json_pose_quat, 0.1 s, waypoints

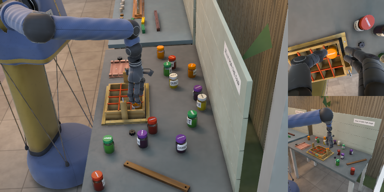R 722 -314 130, 1 -1 -100, -4 -100 1, 51, tips 0 -38 177, 15 36 178, -15 36 178. Base. Camera 1214 -1734 1185, -25 78 -58, 96 27 -6
{"arm": {"position": [0.722, -0.314, 0.130], "rotation": [0.004, 1.000, -0.022, 0.005], "gripper": 0.051, "thumb": [0.000, -0.038, 0.177], "index": [0.015, 0.036, 0.178], "middle": [-0.015, 0.036, 0.178]}, "base": [0.000, 0.000, 0.000]}

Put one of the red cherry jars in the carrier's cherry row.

{"arm": {"position": [0.782, -0.382, 0.125], "rotation": [0.002, 0.996, -0.091, 0.002], "gripper": 0.052, "middle": [-0.015, 0.037, 0.178]}}
